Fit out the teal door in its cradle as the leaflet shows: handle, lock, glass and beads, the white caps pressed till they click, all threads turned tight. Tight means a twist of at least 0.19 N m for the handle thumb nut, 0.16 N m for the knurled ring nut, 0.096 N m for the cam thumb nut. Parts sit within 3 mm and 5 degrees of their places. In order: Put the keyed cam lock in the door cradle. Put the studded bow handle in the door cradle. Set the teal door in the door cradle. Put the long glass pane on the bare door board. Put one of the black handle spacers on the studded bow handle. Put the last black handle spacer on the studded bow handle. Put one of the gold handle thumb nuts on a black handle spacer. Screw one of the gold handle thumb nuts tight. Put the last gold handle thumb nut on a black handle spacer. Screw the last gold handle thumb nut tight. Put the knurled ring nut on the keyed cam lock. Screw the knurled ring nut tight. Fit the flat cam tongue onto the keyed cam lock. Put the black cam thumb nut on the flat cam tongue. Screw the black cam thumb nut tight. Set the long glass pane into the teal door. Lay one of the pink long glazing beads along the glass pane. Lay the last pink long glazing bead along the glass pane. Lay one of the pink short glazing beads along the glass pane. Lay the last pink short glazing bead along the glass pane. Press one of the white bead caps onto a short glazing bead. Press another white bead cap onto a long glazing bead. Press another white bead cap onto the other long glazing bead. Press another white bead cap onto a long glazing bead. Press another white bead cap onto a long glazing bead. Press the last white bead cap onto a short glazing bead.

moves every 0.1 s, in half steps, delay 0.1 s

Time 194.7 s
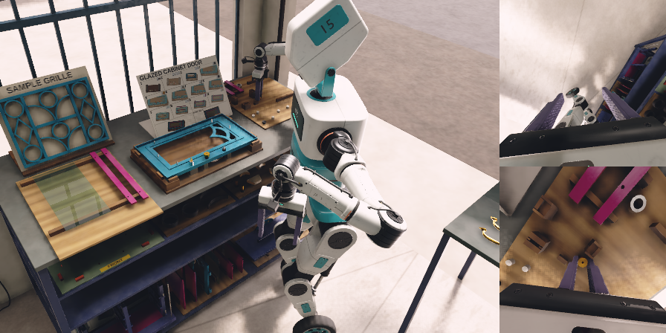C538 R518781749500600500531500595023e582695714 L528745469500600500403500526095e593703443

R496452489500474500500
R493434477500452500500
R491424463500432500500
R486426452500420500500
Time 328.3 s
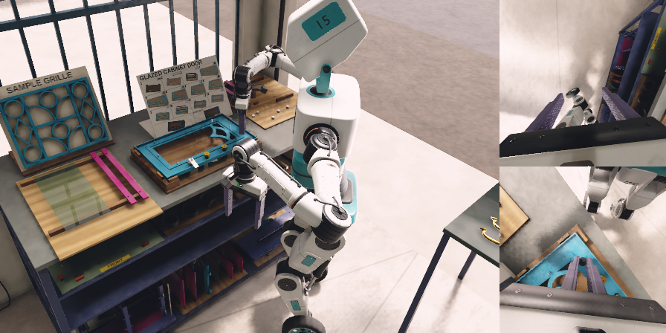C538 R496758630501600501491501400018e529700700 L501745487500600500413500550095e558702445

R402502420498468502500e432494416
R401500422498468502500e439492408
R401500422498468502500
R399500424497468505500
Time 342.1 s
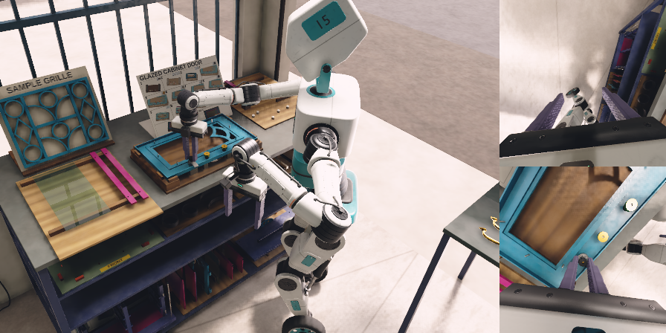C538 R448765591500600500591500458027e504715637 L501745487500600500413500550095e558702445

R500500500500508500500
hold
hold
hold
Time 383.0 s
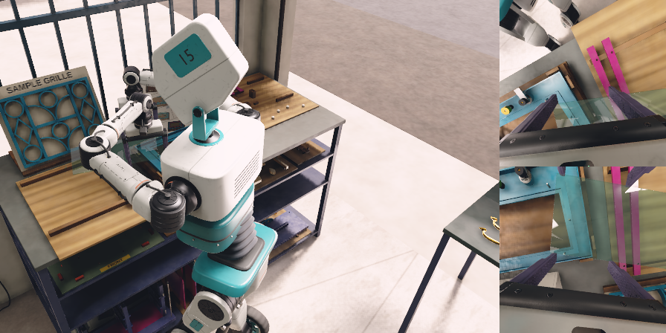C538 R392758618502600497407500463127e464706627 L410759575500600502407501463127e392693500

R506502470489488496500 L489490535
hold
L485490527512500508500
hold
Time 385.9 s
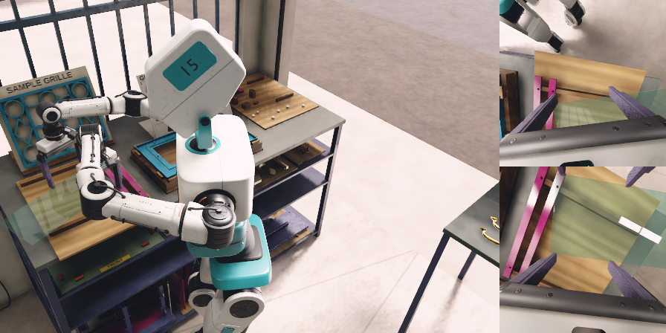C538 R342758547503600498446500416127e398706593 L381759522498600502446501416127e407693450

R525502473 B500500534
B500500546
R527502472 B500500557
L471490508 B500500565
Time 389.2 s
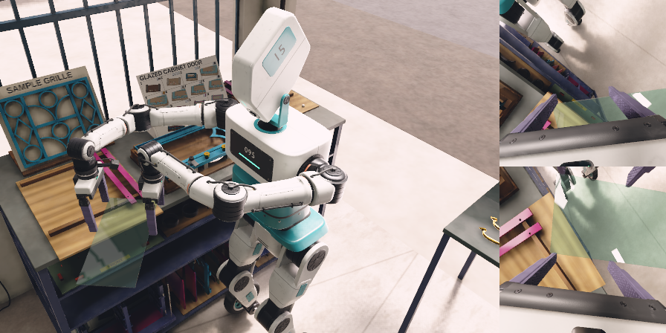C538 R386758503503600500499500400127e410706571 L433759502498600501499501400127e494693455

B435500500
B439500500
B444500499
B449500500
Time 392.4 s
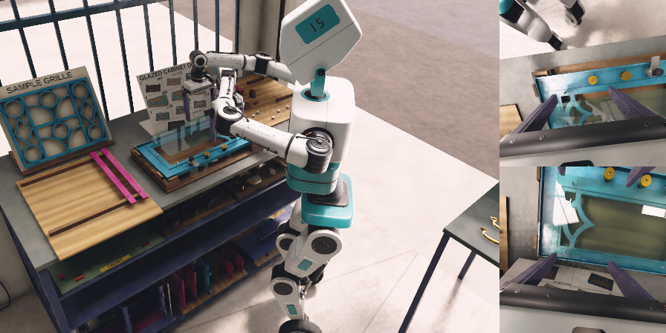C538 R452758664502600498424500435127e519706691 L482759628499600502424501435127e486693551

L475492517
R515500464
hold
L478490523
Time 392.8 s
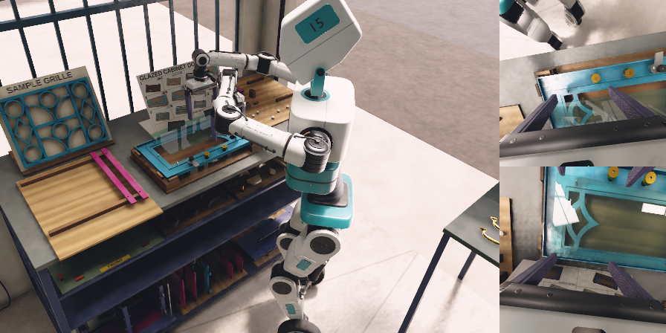C538 R453758666502600498423500437127e521706692 L483759629499600503423501437127e486694552

hold
hold
R510514459486490491500 L475496515506498509500
R507524454484490489500 L471504510504498507500
R509530455486490491500 L470514512
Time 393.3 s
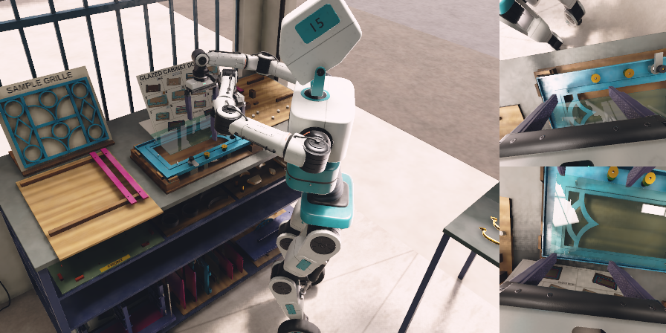C538 R453759665503600497423500436127e520706691 L483759629499600502423501436127e486694553

R513528461 L473518516508500509500
R515518464488492492500 L477508519508500511500
hold
R518502468
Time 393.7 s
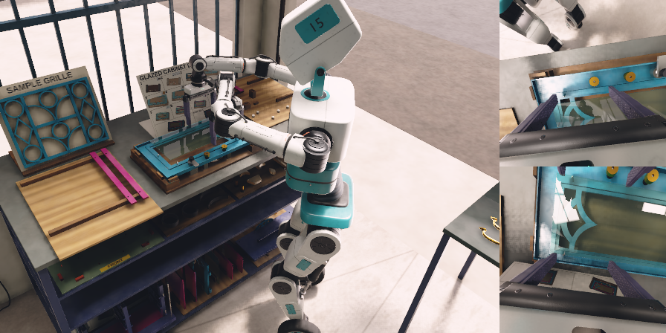C538 R451764663504600495424500435127e519709689 L482764628501600500424501435127e486696553

L476492521
hold
hold
R516504470491494494500 L479498518
R517510472491494496500 L481506518
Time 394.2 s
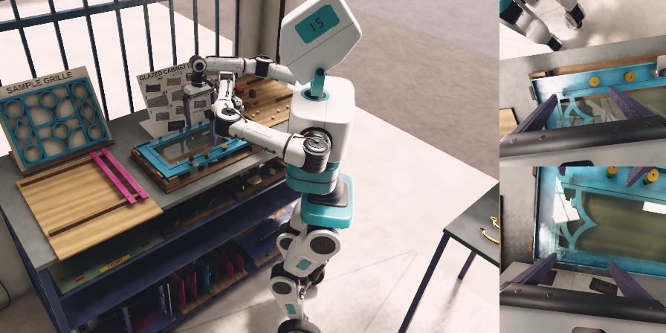C538 R451764663504600495424500435127e519709689 L482764628501600499424500435127e486696553

R515516475493496495500 L481510516508502509500
R514518477 L483512516
R512520477491496496500 L484514513
R510518480 L486512511505500507500
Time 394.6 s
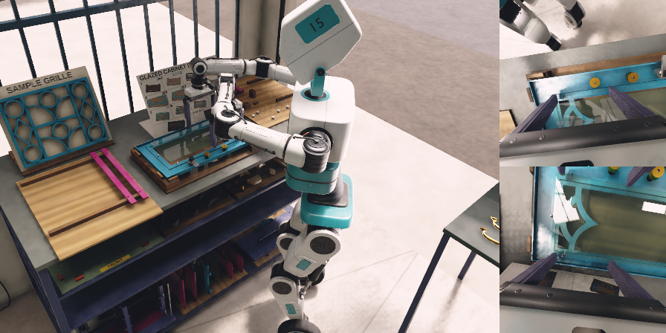C538 R452767664504600496424500435127e520710690 L482767628501600500424501435127e485698552

R511510482493496497500 L484506513
L484498513
R510500480
hold
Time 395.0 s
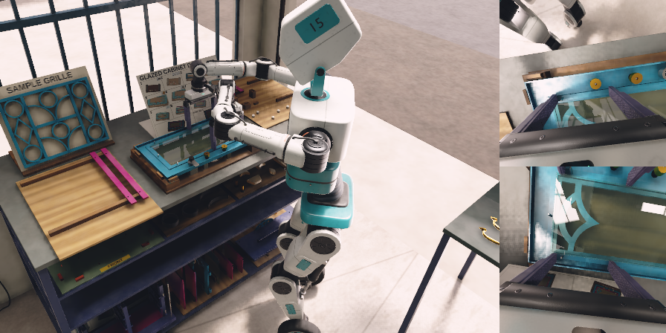C538 R452770664504600496424500436127e520711690 L482770628501600500424501436127e485700553

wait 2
R510500478 L484496511
R508502478 L484498509
R508502478
R510500480491496498500
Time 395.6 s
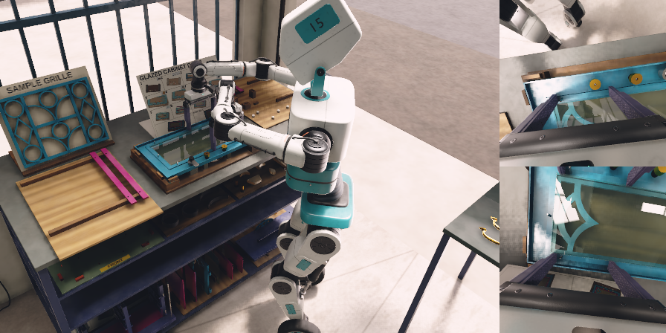C538 R452770663504600496424500435127e520711690 L482770627501600500424501435127e485700552

R510500480 L486492511504500507500
hold
L486494511505500507500
hold
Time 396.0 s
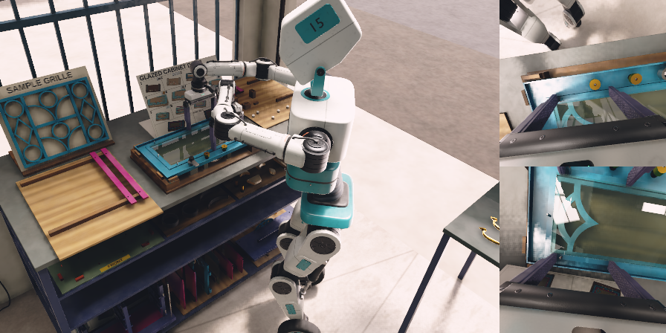C538 R452770663503600495424500435127e520712690 L482770627500600500424500435127e485700552

hold
L486492513
hold
R509500482 L486492511
R509500482493496497500 L488494511
R507500484 L488494511503500505500
L487494509
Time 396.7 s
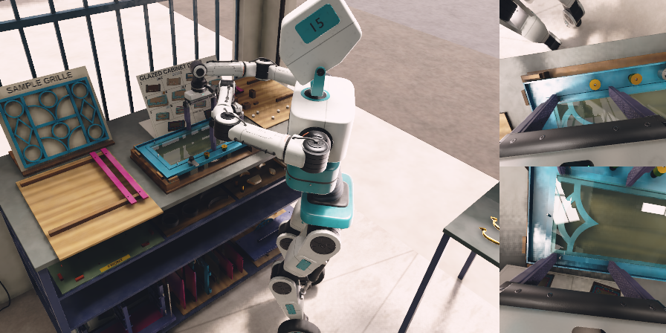C538 R452770663504600495424500435127e520712690 L482770627500600500424500435127e485700552

R505500487496498499500 L489494508
R504500489 L489496508503500505500
L491496508503500504500
R504500491496498499500 L493496505
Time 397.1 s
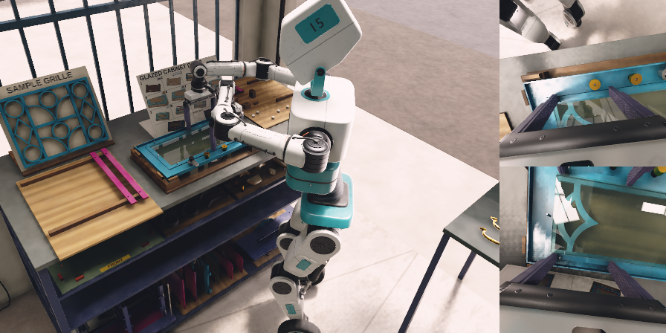C538 R451770663503600496424500435127e520712690 L482770627500600500424500435127e485700552

R503500493
L493496505501500504500
R501500496498498500500 L495498503
R502500498 L495498503500500502500
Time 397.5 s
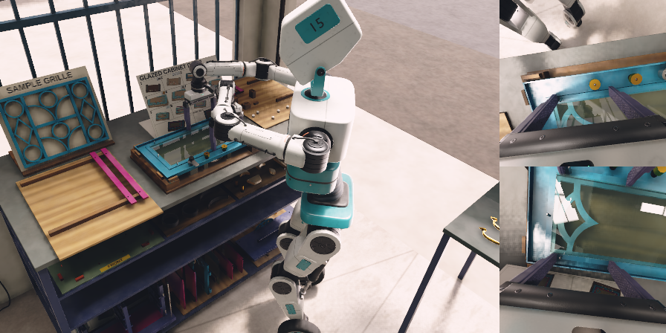C538 R451770663504600495424500435127e520712689 L482770627501600500424500435127e485700552

R500500498498500500500 L496498503
R500500500 L498498502
R498500500 L498498500
L500498500
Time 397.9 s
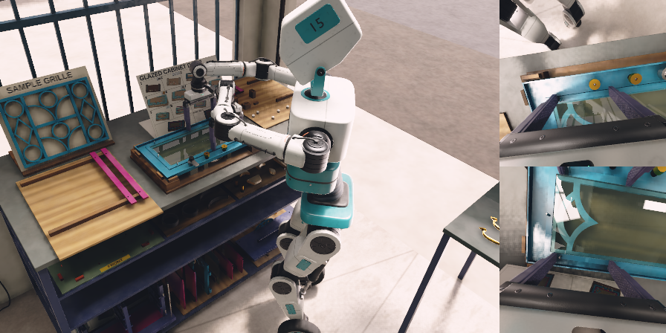C538 R451770663503600496424500435127e520712689 L481771627500600500424500435127e485700552

R498500502 L502500498
R499500504
L502500498
R498500502
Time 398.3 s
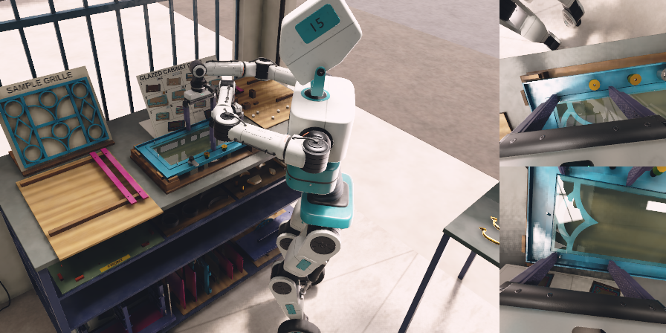C538 R451770663503600495424499435127e520712689 L481770627500600500424500435127e485700552

hold
hold
hold
R500492500 L500492500
R500484500 L500482500
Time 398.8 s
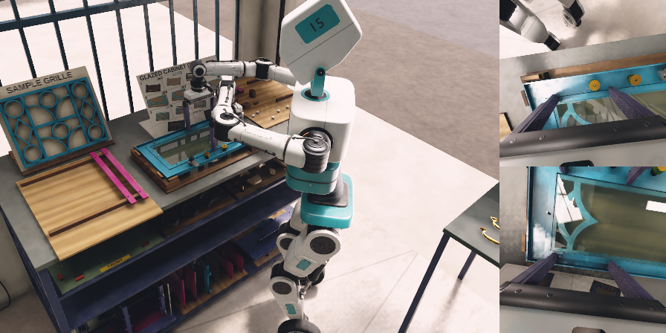C538 R451770664503600495424499435127e520712689 L482770627500600500424500435127e485700551

R500472500 L500472500e501478504
R502462500 L500464500
R504454501 L500462500
R513452504502502500500 L500464500
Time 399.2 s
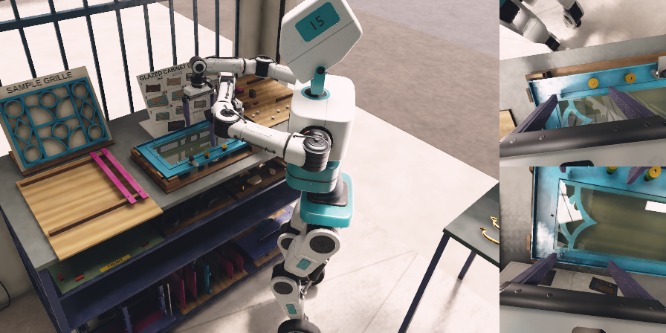C538 R451764664503600495424499435127e520708689 L482764627500600500424500435127e485696551

R537448511502506502500 L500466500
R563452520502510502500 L502472500
R587466529500510500500 L500484502
R602482533500510498500
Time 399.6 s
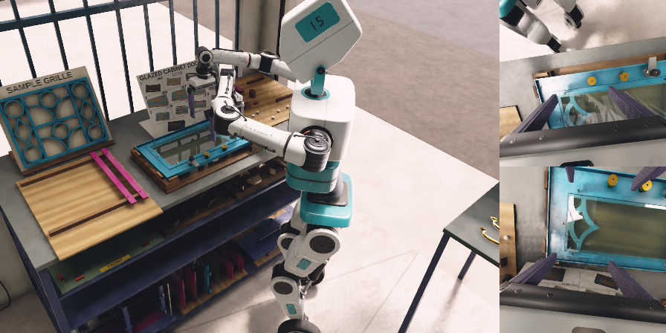C538 R458754666502600497421499439127e525705695 L482757627500600500424500435127e485693551

R609492535502512498500 L500500500
R611492535502512500500
R611490533500512500500
R611490533500512498500
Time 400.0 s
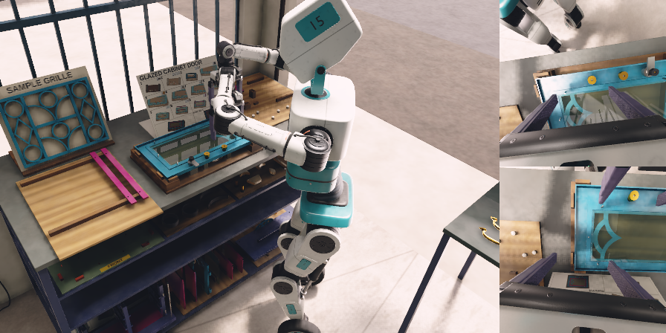C538 R481751674500600498416499446127e545705708 L482757627500600500424500435127e485693552

R611490535502510498500
R611490535502510498500
R611492535502512498500
R607492534500512498500e622484496
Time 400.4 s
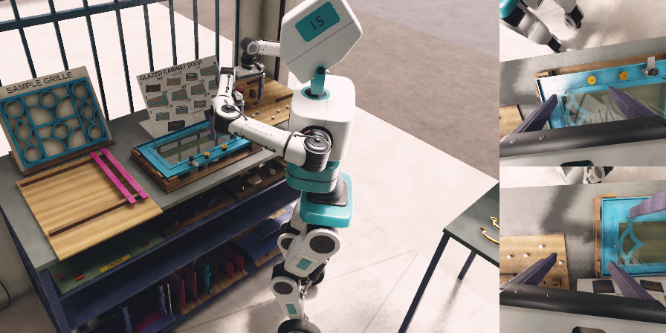C538 R505748681499600499412499453127e570702714 L482757627500600500424500435127e485693552

R596492530500510498500e609488486 Le500500500
R580492525500508498500 L500500500
R561494518500506498500
R541498512502504498500
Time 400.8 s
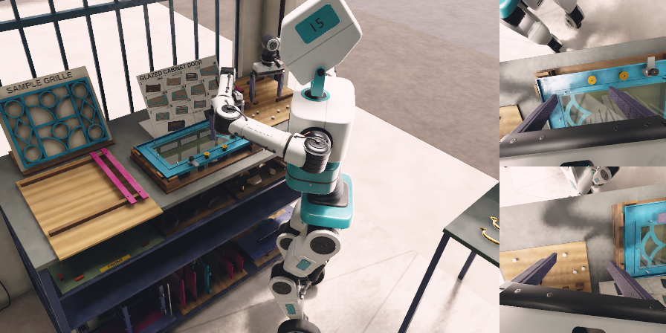C538 R526746688499600500408499460127e595698711 L482757627500600500424500435127e485693552

R520498506
R507498503
hold
hold
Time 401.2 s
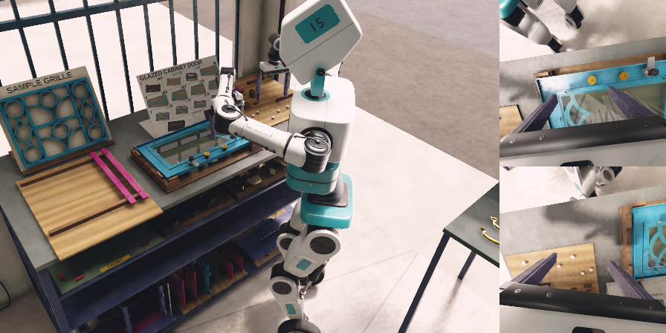C538 R531746690500600500408500461127e601697709 L482757627500600500424500435127e485693552

hold
B500500494
B500500484
B500500472
B500500461
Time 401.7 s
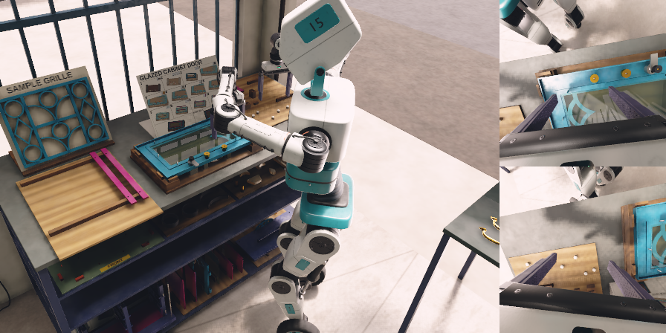C538 R535746691500600500407500464127e604697709 L483757630500600500422500438127e485693554

R502500502 B500500451
L502500502 B500500443
B500500436
B500500430
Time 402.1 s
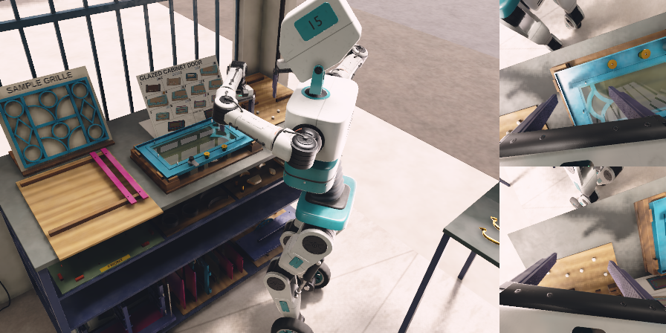C538 R554746696500600500402500479127e623697704 L493757644500600500413500451127e483693567

B500500425
R502500500 B500500423
B500500422
B500500424
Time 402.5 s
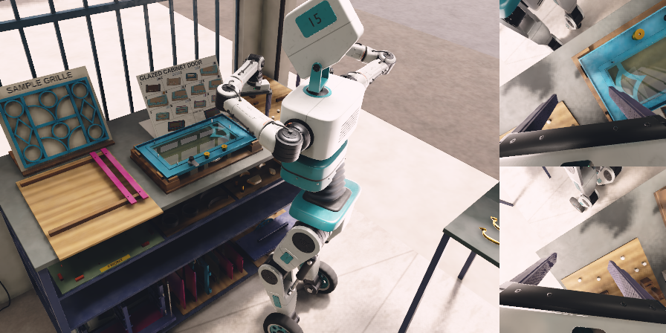C538 R582746699500600500400500502127e651697690 L511757661500600500404500472127e484693588

B500500427
B500500431
B500500437
B500500446
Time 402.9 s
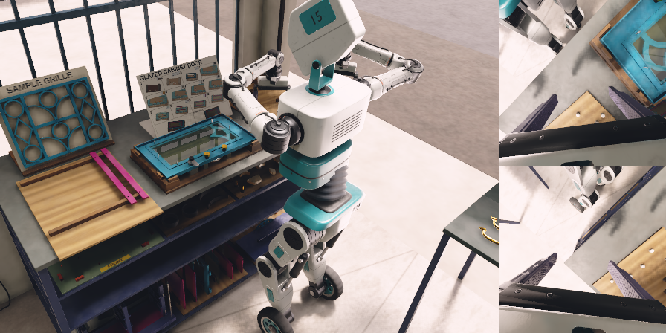C538 R609746694500600500403500524127e675697670 L532757674500600500400500494127e489693609

R498500500 B500500455
L498500500 B500500465
B500500475
R498500500 L498500500 B500500487
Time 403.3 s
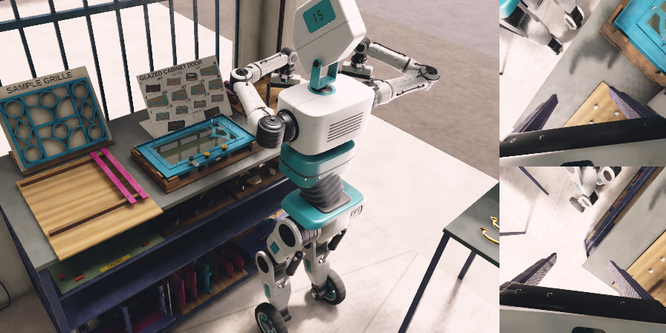C538 R624746689500600500407500536127e687697656 L545757679500600500400500506127e495693621

hold
R498500500500500500500
hold
L500500500
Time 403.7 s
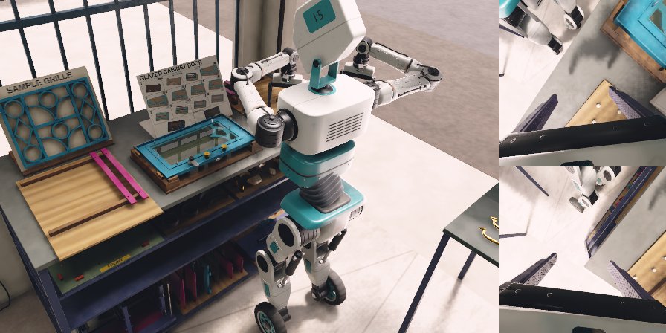C538 R625746689500600500407500537127e689697654 L546757679500600500400500508127e496693623

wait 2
L478500484500488500460
L453500469500476500460
L429500451500464500460
L413502440500454500500
